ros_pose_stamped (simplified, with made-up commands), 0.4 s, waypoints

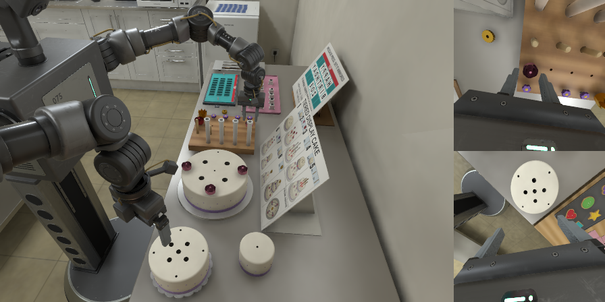R 432 -282 1044, 0 0 -100, 91 -42 0, 110. L 597 414 887, 0 0 -100, -100 0 0, 42. Base. Camera 670 -595 1579, -13 74 -66, 98 17 0
right_pose: {position: {x: 0.4321, y: -0.2819, z: 1.0441}, orientation: {x: -0.844, y: -0.536, z: 0.000, w: 0.000}}
right_gripper: {position: 0.1100}
left_pose: {position: {x: 0.5972, y: 0.4140, z: 0.8866}, orientation: {x: 0.707, y: -0.707, z: 0.001, w: 0.000}}
left_gripper: {position: 0.0417}
base: {forward: 0.0000, left: 0.0000, turn_left: 0.000}

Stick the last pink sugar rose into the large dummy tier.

right_pose: {position: {x: 0.4322, y: -0.2818, z: 1.0440}, orientation: {x: -0.844, y: -0.537, z: 0.000, w: 0.000}}
left_pose: {position: {x: 0.5961, y: 0.4128, z: 0.8528}, orientation: {x: 0.707, y: -0.707, z: 0.001, w: 0.000}}
base: {forward: 0.0001, left: 0.0000, turn_left: 0.000}
